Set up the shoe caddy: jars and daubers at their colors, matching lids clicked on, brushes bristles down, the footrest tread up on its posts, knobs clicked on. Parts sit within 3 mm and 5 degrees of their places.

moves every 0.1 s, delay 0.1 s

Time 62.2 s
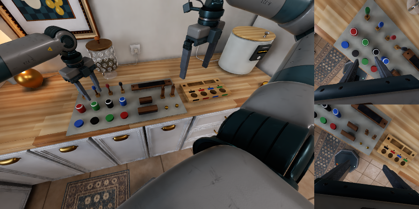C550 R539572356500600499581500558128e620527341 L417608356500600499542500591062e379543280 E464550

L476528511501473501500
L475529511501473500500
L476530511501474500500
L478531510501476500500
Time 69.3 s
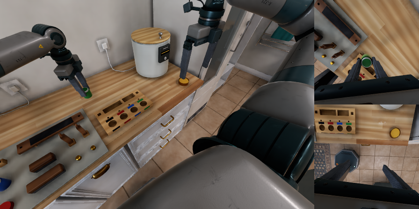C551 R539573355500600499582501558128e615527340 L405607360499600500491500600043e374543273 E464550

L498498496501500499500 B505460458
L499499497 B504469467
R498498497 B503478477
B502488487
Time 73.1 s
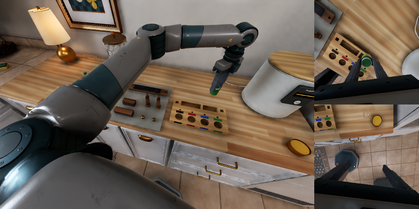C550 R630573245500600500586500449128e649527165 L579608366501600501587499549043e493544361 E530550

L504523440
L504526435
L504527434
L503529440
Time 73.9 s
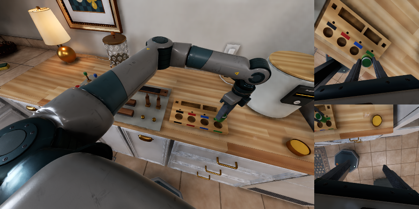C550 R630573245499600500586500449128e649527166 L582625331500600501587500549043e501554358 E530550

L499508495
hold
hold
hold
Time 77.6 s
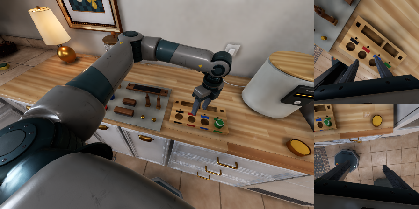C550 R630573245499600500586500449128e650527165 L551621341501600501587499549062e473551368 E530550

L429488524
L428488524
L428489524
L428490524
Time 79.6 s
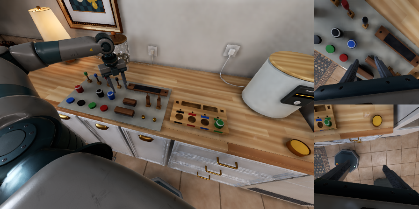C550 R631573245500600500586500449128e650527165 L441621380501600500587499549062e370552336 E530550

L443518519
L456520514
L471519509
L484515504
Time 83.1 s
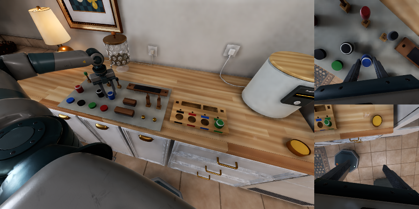C550 R631573245500600500586500449128e650527166 L422639387500600500587500549043e363554328 E530550

L500499499500500500490
L500495499500500500490
L500487499500500500490
L502477498
L506467496
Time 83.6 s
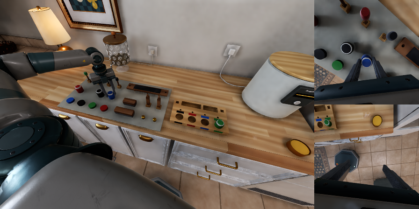C550 R631573245500600499586500449128e650527165 L422636387500600500587500549043e363554327 E530550

L518462492
L534461486
L550463481
Re500499502 L561467477e523495528
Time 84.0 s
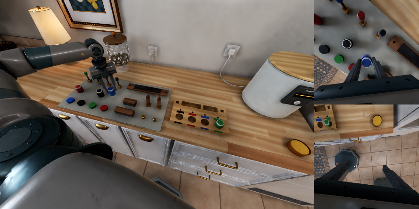C550 R631573245500600500586500449128e651527166 L428626385500600500587500549043e364553328 E530550

L566470475e529494533
L567473474e533492536
L568474474e537493538
L569476473e543492540
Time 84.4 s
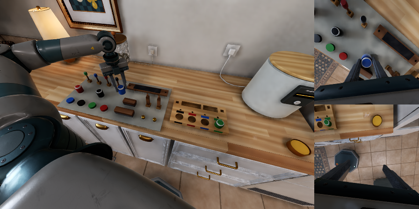C550 R631573245500600499586500449128e650527166 L448617377500600500587500549043e371551337 E530550

L570479473e548491541
L571482473e553490541
L571485473e559488540
L571488472
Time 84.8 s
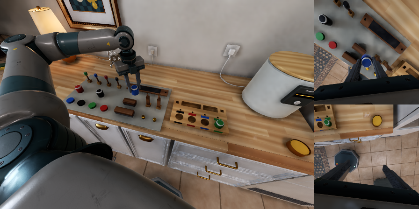C550 R631573245500600499586500449128e650527165 L471611369500600500587500549043e386548350 E530550

L572491472
L572495472
L572499472
L572502472
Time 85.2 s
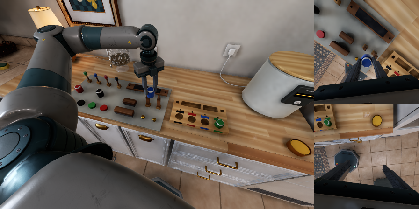C550 R630572245500600499586500449128e650527165 L496608359499600500587501549043e412545364 E530550

L572503472e577498521
L572504472e580497516
L572506472e581497511
L571507473
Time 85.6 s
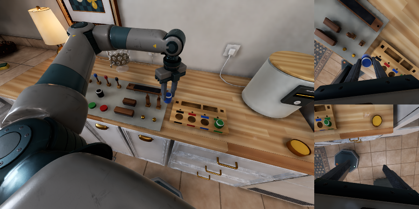C550 R630572245500600499586500449128e650527165 L517609352499600499587501549043e431544369 E530550

L571509473
L571509473
L571510473
L570511473
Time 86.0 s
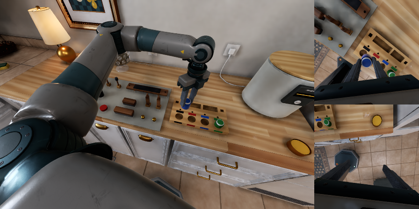C550 R630572245500600500586500449128e650527165 L542612342499600499587501549043e462545370 E530550

L566514474
L559517477
L545518482
L529519489
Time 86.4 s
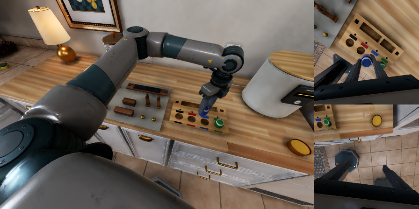C550 R630572245500600500586500449128e649527166 L560617335499600499587501549043e479547367 E530550

L514515494
L505509498
hold
hold
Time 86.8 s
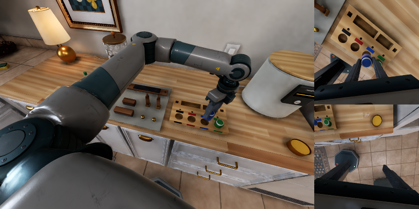C550 R630572245500600500586500449128e649527166 L566621333500600499587500549043e486551364 E530550

hold
hold
hold
L498499500
L496499501
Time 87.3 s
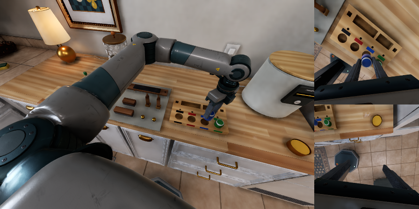C550 R630572245500600500586500449128e649527166 L566622333500600499587500549043e487551364 E530550

hold
hold
hold
hold
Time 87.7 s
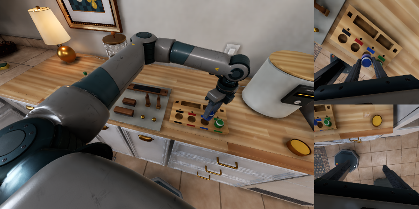C550 R630572245500600500586500449128e649527165 L566622334500600499587500549043e486551365 E530550

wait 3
L498507499
L498515499501500500500
L498525499e502513499
L499530500e501516499
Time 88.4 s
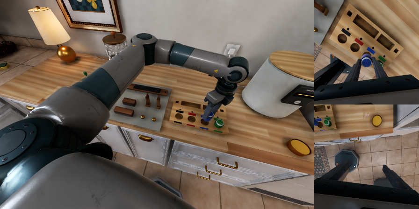C550 R630572245500600500586500449128e649527166 L565625334500600500587500549043e486552365 E530550

L499530500e501515499
L499528500e500517499
L499522500e501513499
L499517500e500513499
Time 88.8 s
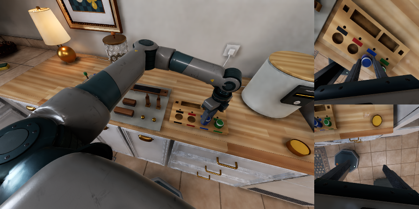C550 R630573245499600500586500449128e649527165 L566635334500600500587500549043e487558364 E530550

L498511500e501508499
hold
hold
hold
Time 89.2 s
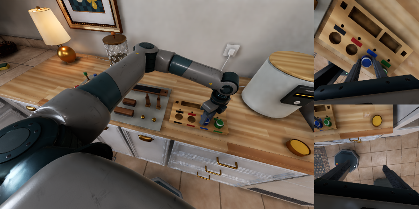C550 R630573245500600500586500449128e650527166 L566638334500600500587500549043e487560364 E530550

hold
L499501499500500500519
hold
L499501499
hold
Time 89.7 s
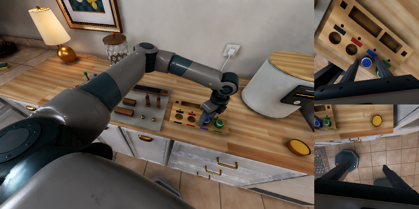C550 R630573245499600500586500449128e650527166 L566639334500600500587500549062e487561364 E530550

L498495500
L498488500
L497478501
L493471502
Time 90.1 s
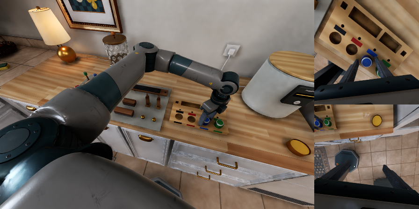C550 R630573245500600500586500449128e649527165 L566637334500600500587500549062e486560364 E530550

L482467505
L467468510
L452471515
L440477519
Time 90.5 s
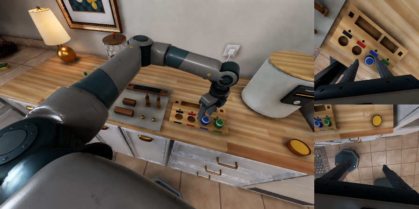C550 R630573245499600500586500449128e649527166 L558626336500600500587500549062e478553367 E530550

L433481521500500500500
L431483522
L430484522
L430485522e428489502
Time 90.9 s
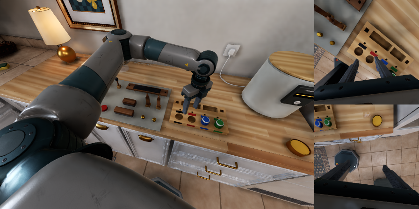C550 R630573245499600500586500449128e650527165 L540621343501600501587499549062e462551370 E530550

L430486522
L429487522
L429489522
L429490523
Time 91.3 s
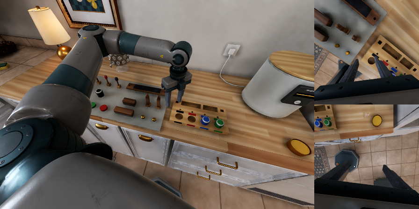C550 R630572245499600500586500449128e650527165 L515616351501600501587499549062e432547370 E530550

L429493523
L429495523e428499477
L428497523
L428498523
